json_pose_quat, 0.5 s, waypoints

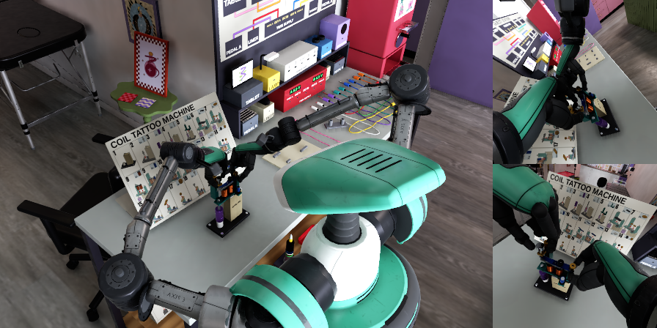R 465 -150 1061, 2 43 -90, 100 4 4, 3, tips 15 34 124, 16 60 125, 6 45 63, -10 42 56, -22 42 51. L 463 -72 1104, 1 -15 -99, -13 98 -15, 12, tips 15 -28 124, 15 -66 125, 7 -44 74, -10 -40 66, -21 -39 60. Base. Camera -223 566 1950, 51 -56 -65, -74 -67 0
{"right": {"position": [0.465, -0.150, 1.061], "rotation": [0.147, -0.673, -0.705, -0.166], "gripper": 0.003, "thumb": [0.015, 0.034, 0.124], "index": [0.016, 0.060, 0.125], "middle": [0.006, 0.045, 0.063], "ring": [-0.010, 0.042, 0.056], "little": [-0.022, 0.042, 0.051]}, "left": {"position": [0.463, -0.072, 1.104], "rotation": [0.001, -0.067, 0.995, -0.075], "gripper": 0.012, "thumb": [0.015, -0.028, 0.124], "index": [0.015, -0.066, 0.125], "middle": [0.007, -0.044, 0.074], "ring": [-0.010, -0.040, 0.066], "little": [-0.021, -0.039, 0.060]}, "base": [0.000, 0.000, 0.000]}

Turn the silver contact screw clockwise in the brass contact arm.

{"right": {"position": [0.464, -0.150, 1.061], "gripper": 0.000, "thumb": [0.017, 0.053, 0.117], "index": [0.019, 0.040, 0.117], "ring": [-0.011, 0.042, 0.056], "little": [-0.021, 0.042, 0.051]}, "left": {"position": [0.465, -0.073, 1.110], "rotation": [-0.005, -0.056, 0.998, -0.018], "index": [0.015, -0.067, 0.125], "middle": [0.007, -0.043, 0.074], "ring": [-0.011, -0.040, 0.066], "little": [-0.021, -0.039, 0.059]}}
